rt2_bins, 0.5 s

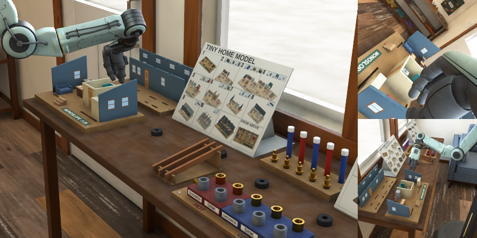R 360 426 157, 1 24 -97, -88 47 11, 16, tips 19 38 149, 30 74 150, 8 74 150, -13 48 79. Base. Camera 1340 -1194 721, -39 85 -36, 91 42 2

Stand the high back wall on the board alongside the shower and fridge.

0 128 160 131 124 131 95 217 128 128 128 128 129 128 128 129 128 128 128 128 128 128 128
